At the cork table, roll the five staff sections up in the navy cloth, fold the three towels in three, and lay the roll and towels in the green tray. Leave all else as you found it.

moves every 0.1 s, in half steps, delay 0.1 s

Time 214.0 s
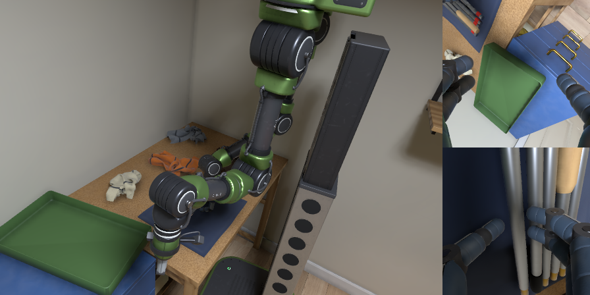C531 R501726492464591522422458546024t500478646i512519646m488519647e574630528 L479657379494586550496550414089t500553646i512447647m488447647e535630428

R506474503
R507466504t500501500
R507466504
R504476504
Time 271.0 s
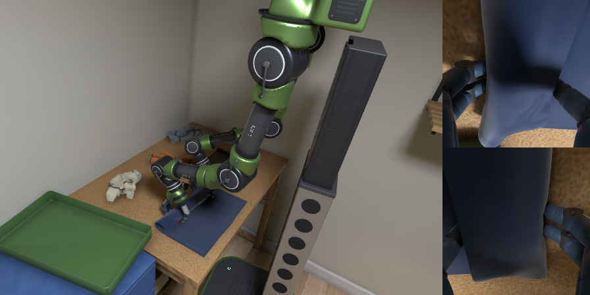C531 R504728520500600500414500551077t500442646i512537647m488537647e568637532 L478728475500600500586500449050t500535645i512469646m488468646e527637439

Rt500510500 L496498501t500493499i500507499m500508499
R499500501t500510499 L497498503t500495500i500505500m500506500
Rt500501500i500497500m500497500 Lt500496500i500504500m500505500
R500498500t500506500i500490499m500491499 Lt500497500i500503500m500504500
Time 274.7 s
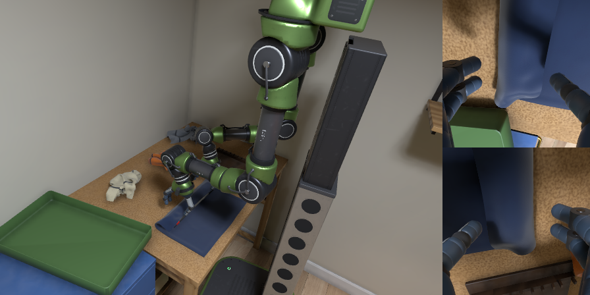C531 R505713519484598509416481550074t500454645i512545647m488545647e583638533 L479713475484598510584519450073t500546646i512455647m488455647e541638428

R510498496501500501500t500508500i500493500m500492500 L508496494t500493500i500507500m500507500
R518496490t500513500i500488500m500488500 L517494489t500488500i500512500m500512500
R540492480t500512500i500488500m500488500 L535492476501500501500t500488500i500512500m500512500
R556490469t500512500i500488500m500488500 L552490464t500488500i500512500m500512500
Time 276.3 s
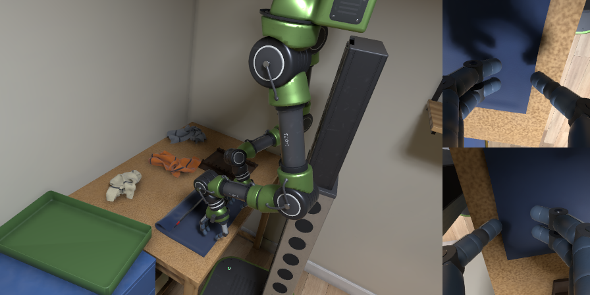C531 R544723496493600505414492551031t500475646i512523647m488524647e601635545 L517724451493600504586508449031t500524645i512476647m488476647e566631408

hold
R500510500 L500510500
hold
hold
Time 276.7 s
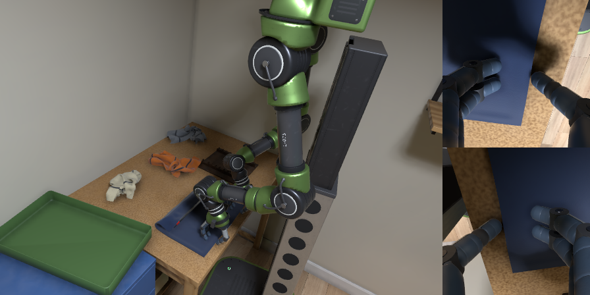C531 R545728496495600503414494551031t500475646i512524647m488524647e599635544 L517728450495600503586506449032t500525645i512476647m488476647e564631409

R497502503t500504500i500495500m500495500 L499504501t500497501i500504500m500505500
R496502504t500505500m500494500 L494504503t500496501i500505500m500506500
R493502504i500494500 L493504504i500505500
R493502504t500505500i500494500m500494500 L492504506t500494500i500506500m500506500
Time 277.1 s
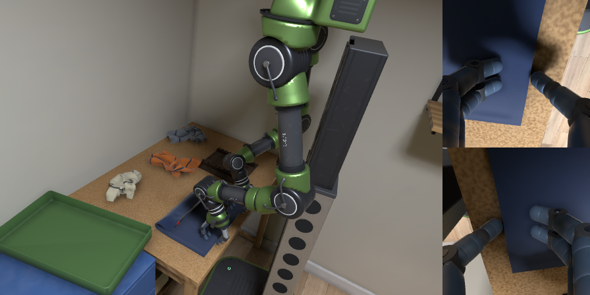C531 R545728496495600503414494551027t500477646i512522647m488522647e599635543 L517728450495600503586506449029t500524646i512478647m488478647e564631410

R492502506t500505500i500494499m500493499 L490506507t500493499i500506499m500506499
R492502506t500505500i500493499m500493499 L489506506i500506499m500507499
R493502504t500505500m500493500 L489506506t500493499i500506499m500506499
R493502504t500505500i500495500m500494500 L492504506i500505500m500506500
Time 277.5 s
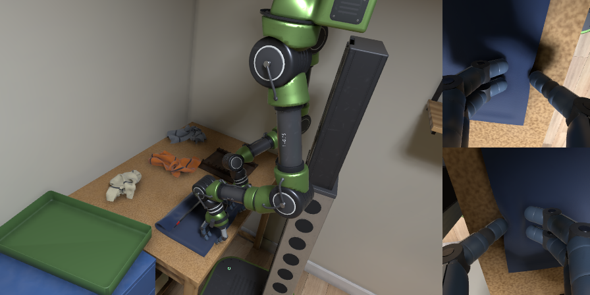C531 R543728497495600503414494551017t500483646i512516647m488517647e599635543 L516728451495600503586506449022t500522646i512484647m488484647e563632410

R493502504t500506500i500495500m500494500 L492504506t500494500i500504500m500505500
Rt500506500i500495500m500493499 L492504506t500494500i500504500m500505500
R497502503t500506499i500495500m500494499 Lt500494500i500504500m500505500
Rt500507499i500495500m500493499 Lt500493499i500504500m500506499
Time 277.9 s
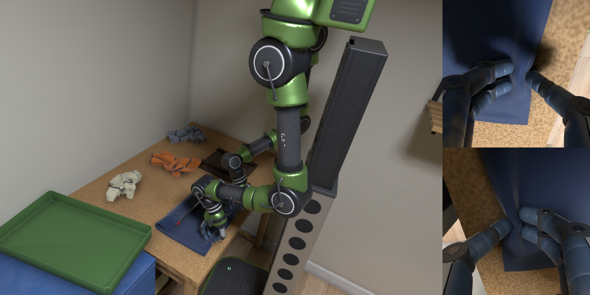C531 R542728497495600503414494551007t500487646i512511647m488512647e598635542 L515728452495600503586506449013t500519646i512489646m488489647e562632411

Rt500503499i500494499m500498499 Lt500493499i500505500m500506499
Ri500493499 Lt500493499i500505500m500506499
Rt500505498i500497499m500497499 Li500505500m500506500
Rt500513495i500492496m500491497 Lt500499500i500506500m500506500
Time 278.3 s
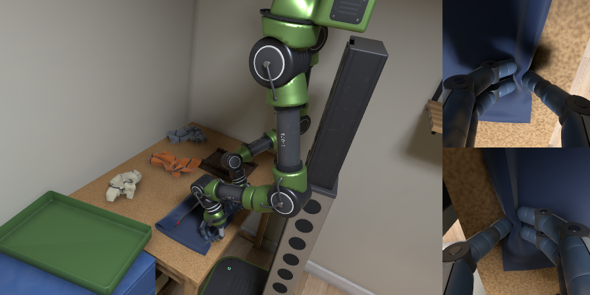C531 R542728497495600503414494551006t500487647i512510648m488511647e598635542 L515728452495600503586506449005t500514646i512492647m488493647e562632411

Rt500520490i500486493m500485494 Li500506499m500501499
Rt500525487i500482491m500481491 Lt500494498i500504498m500504498
Lt500485494i500510495m500510495
Rt500518490 Lt500478490i500515492m500516493
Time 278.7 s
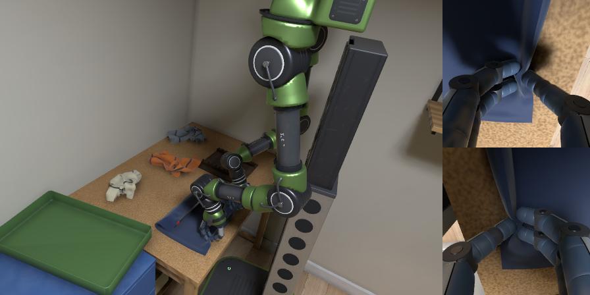C531 R542728497494600503414494551000t500493644i512508647m488508646e598636542 L514728452494600504586507449002t500514646i512495647m488495647e562632411

Lt500479489i500517491m500518491
hold
R501500501 L503502497
R500494503 L501496499
R496484504501500501500 L499486499500500500500
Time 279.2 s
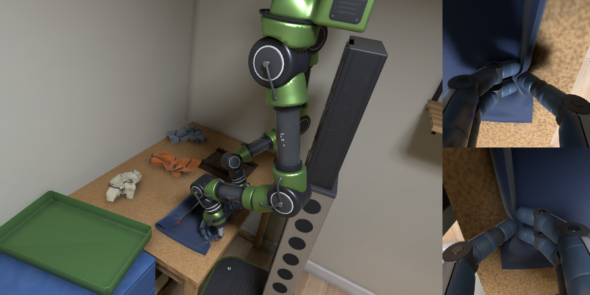C531 R542728497494600503414494551000t500494644i512508647m488508646e598635542 L514728452494600504586507449000t500510645i512495647m488495647e562632411

R492470506503500503500 L494470503501500504500
R484456510504500507500 L489456506504500507500
R480444514507500510500 L482444510506500511500
R475440517507500513500 L475440514507500513500
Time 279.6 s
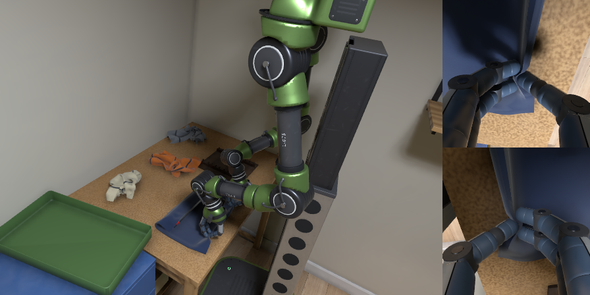C531 R540723499492600505414491551000t500494644i512508647m488508646e600635543 L513723453492600505586510449000t500510645i512495647m488495647e564632410

R473440519509500514500 L472440517509500514500
R468442521510500516500 L466442520509500514500
R463446523510500516500 L461444523510500516500
R458450526510500516500 L456450524509500517500
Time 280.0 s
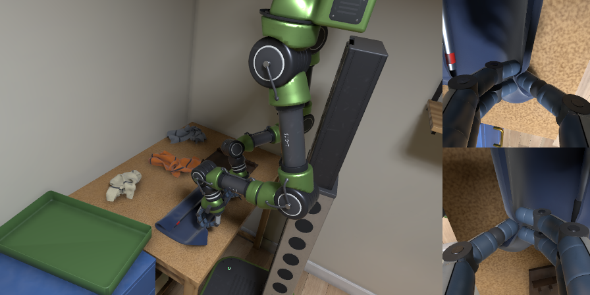C531 R535712502484598510416481550000t500494644i512508647m488508646e603634544 L508713456484598510584519450000t500509645i512495647m488495647e566630408

R455456529510500516500 L453456527509500517500
R451462530510500516500 L451462530509500514500
R446466531509500514500 L446466531507500513500
R444472534507500513500 L442472533506500511500
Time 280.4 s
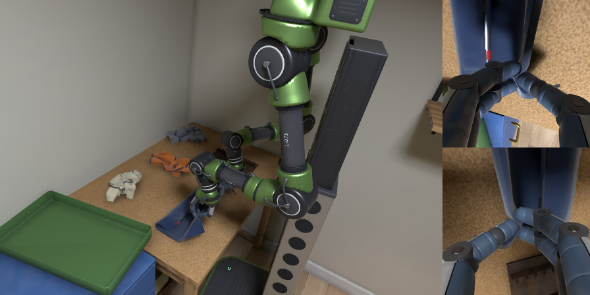C531 R526705507475596515418471549000t500494643i512508647m488508646e603634543 L499705461475596515582529451000t500509645i512495647m488495647e566631409

R441480537507500510500 L441480534506500511500
R441488537 L439488536
R438496537 L439496536
R438500537 L437500536500500500500
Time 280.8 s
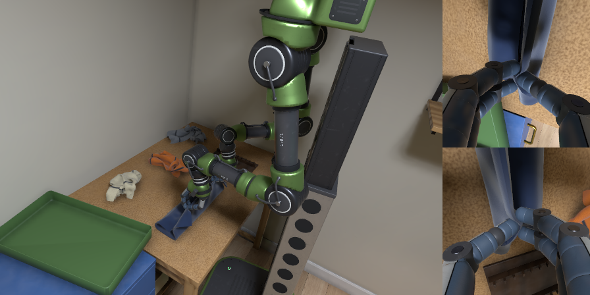C531 R516702513470594518419465548000t500494643i512508647m488508646e600635539 L489702467470594518581535452000t500509645i512495647m488495647e561633413

R438506537500500500500 L438504537
R441510537499500496500 L438510537499500496500
R442518536494500492500 L442518536494500492500
R445526533493500487500 L445526533491500486500
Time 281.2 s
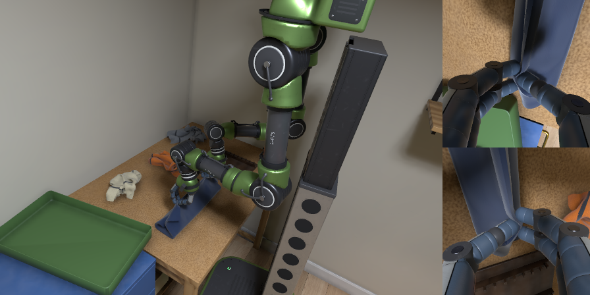C531 R505703519471594517419467548000t500494643i512508647m488508646e593637535 L478703474471594518581534452000t500509645i512495647m488495647e551636421

R449536531490502484500 L448536530490500484500
R455546529490502482500 L453546527490500482500
R461554526487500479500 L459554524487500479500
R468556521489500477500 L466554520487500479500
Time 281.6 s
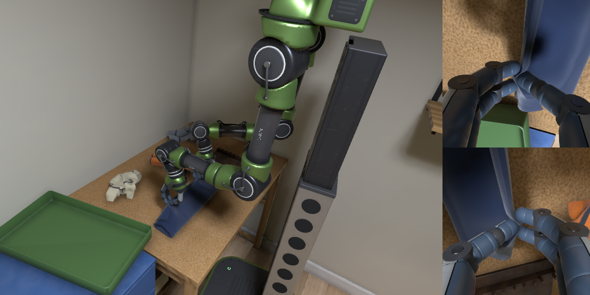C531 R496711525482598510416480550000t500494643i512508647m488508646e575637532 L469711479482598511584521450000t500509645i512496647m488495647e533637434

R475552517489500480500 L473552516489500480500
R482544513490500484500 L482544510490500484500
R490534507493500490500 L490534507494500489500
R496520504497500494500 L497520503496500493500
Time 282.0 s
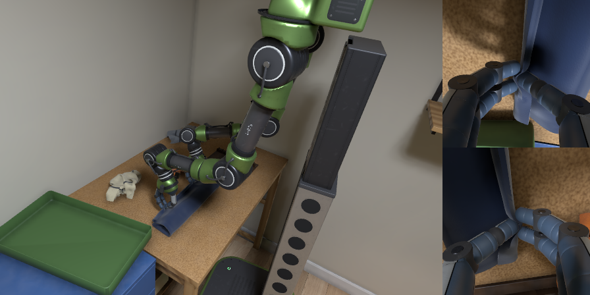C531 R492719527492600504414491551000t500494643i512508647m488508646e565636533 L465719482492600505586509449000t500509645i512496646m488495647e524636441

L500508500
R503502500
R503500500500500500500 L501500499
hold
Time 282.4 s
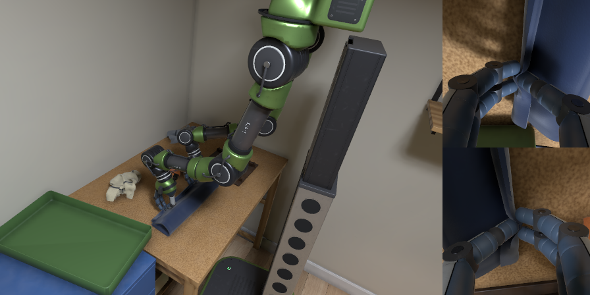C531 R492721528494600504414493551000t500494643i512508647m488508646e562636533 L465721482494600504586507449000t500509645i512496646m488495647e520635443

hold
R499502501499500499500 L499502501
R494504503 L494504503499500499500
R490510507499500496500 L489508506
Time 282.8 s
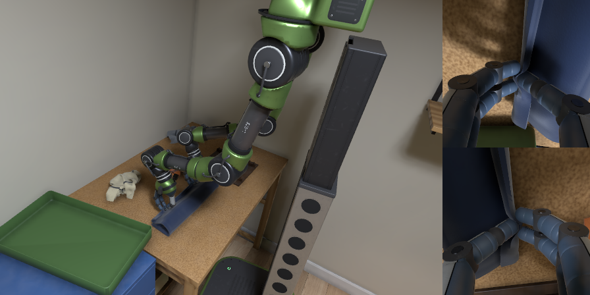C531 R491721528495600503414494551000t500494643i512508647m488508646e561635533 L464722482495600504586507449000t500509645i512496646m488495647e519635444

R486512509499500496500 L486512509497500497500
R487512510499500496500 L486512509499500496500
R490508507 L489508506
R496504504499500499500 L494504503
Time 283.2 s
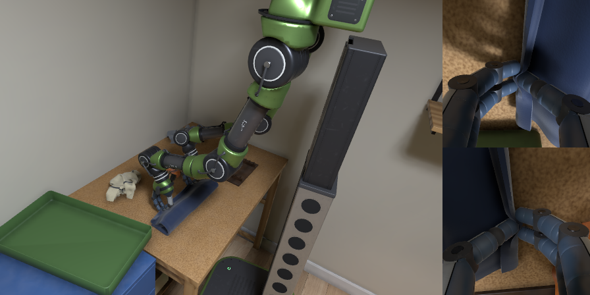C531 R489723529497600502414496551000t500494643i512508647m488508646e556634533 L462723484496600503586504449000t500509645i512496646m488495647e515634446

hold
hold
hold
hold
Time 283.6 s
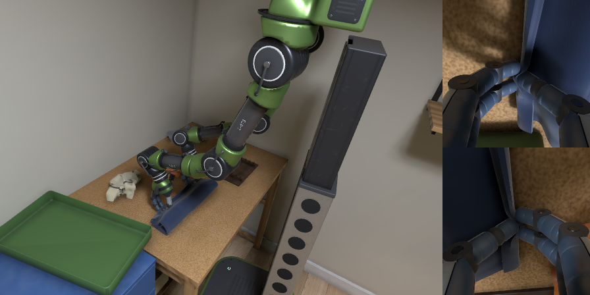C531 R488724529497600502414497551000t500494643i512508647m488508646e555634534 L461724484497600503586504449000t500509645i512496646m488495647e514633447

R499500501t500514493i500487494m500487494 L499498501t500484491i500513493m500514493
R496500504t500501498i500499497m500499498 L494498503t500497496i500500497m500501497
R489500509t500485501i500513500m500512500 L489498506t500511500i500484500m500485500
R483498511t500480502i500517500m500517500 L483498509t500517502i500479501m500480501
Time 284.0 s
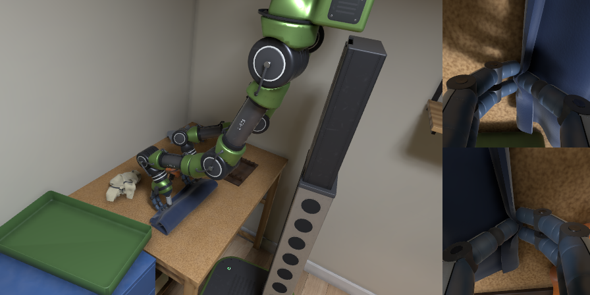C531 R488724530497600502414497551000t500493643i512509646m488509646e554634534 L461724484497600503586504449000t500510643i512494645m488494646e513633447

R476498516t500479502i500517501m500517501 L476498516t500518502i500480501m500479501
R472494517t500490501i500509500m500509500 L472496517t500509501i500490500m500489500
R477490514501500501500t500497500i500503500m500503500 L476490516m500496500
R483484509503500506500t500501500 L484484510501500504500
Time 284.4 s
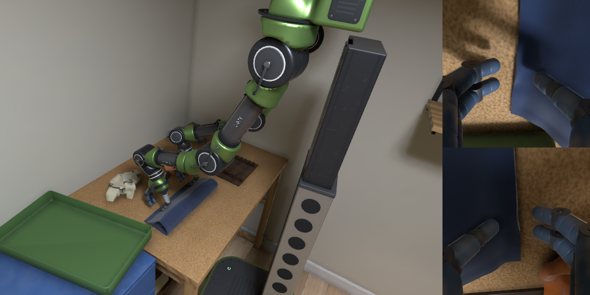C531 R484723532497600502414497551036t500472645i512526646m488525646e550632535 L456724487497600503586504449036t500527645i512474646m488474646e509631450

R493476504504500507500 L493476504503500506500
R499472501504500507500 L499470501504500507500
R500472500 L501472501503500506500
R500480500 L503480500
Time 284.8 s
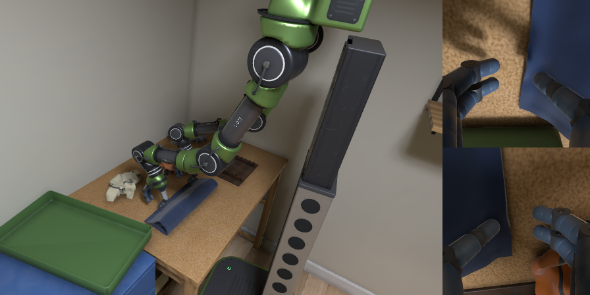C531 R482720533494600504414493551035t500473645i512526646m488525646e551633535 L455720488494600504586507449036t500527645i512474646m488474647e510631450

R500488500501500501500
L500496500
R503498500
hold
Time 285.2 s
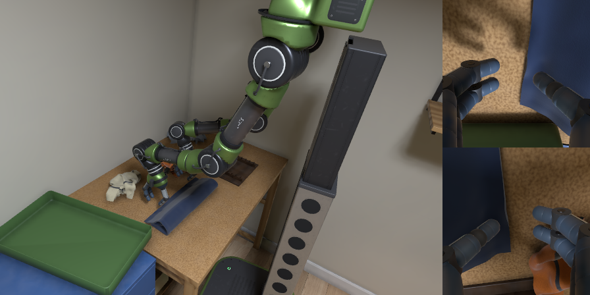C531 R481718534493600505415491551035t500473645i512526646m488525646e552633534 L454718488493600504586508449036t500527645i512474646m488474647e511632449

hold
hold
hold
R500496497500500503500t500495500i500505500m500505500 L500494494501500504500
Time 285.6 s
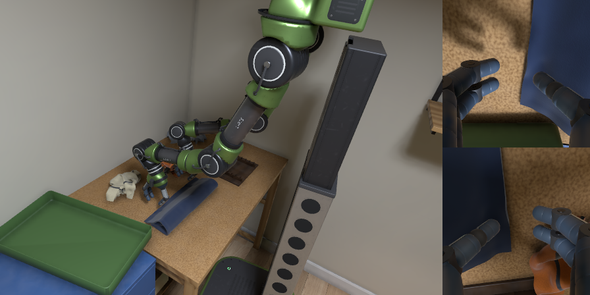C531 R482718533493600505415491551035t500473645i512526646m488525646e553633534 L455718488493600504586508449036t500527645i512474646m488474647e511632449

R503490494501500504500t500487500i500513500m500513500 L499488487504500507500
R504480487504500507500t500479500i500521500m500521500 L498478473507500513500
R508472480507500510500t500475500i500525500m500525500 L498468462510500516500
R511466472509500514500t500479500i500521500m500521500 L498460448513500521500
